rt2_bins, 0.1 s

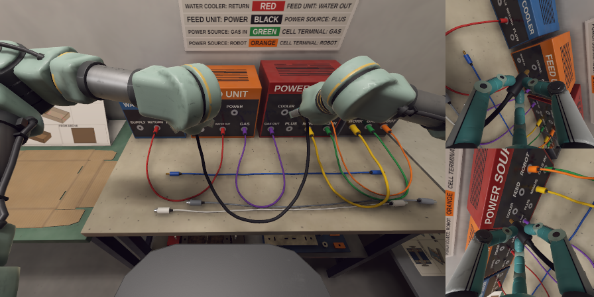R 554 -236 239, 76 -12 -64, -62 16 -77, 15, tips 0 -12 145, 16 9 146, -15 8 146. L 511 79 241, 73 14 -67, 65 18 74, 16, tips 0 13 145, 16 -8 146, -15 -9 146. Base. Head 0 45. Camera 108 -1 529, 71 0 -71, 0 -100 0

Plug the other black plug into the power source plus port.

0 129 123 126 129 127 134 255 128 128 128 128 128 128 128 128 128 130 111 127 129 126 119 254 128 128 128 128 128 128 128 128 128 128 128 128 128 128
